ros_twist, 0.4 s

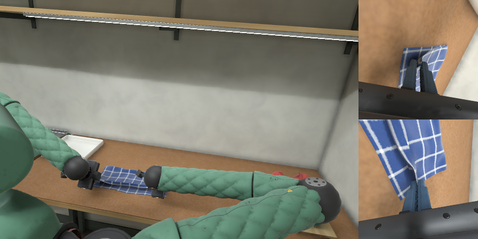R 619 -276 30, 71 -3 -71, 71 -3 71, 2. L 615 20 31, 70 -3 -71, 71 -4 71, 9. Base. Camera -257 -395 680, 93 7 -35, 11 -99 7

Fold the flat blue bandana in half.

right_twist: {linear: {x: -0.002, y: 0.000, z: 0.002}, angular: {x: 0.01, y: 0.04, z: 0.00}}
right_gripper: {position: 0.028}
left_twist: {linear: {x: -0.001, y: 0.000, z: -0.001}, angular: {x: 0.00, y: 0.03, z: 0.00}}
left_gripper: {position: 0.025}
cmd_vel: {linear: {x: 0.000, y: 0.000}, angular: {z: 0.000}}
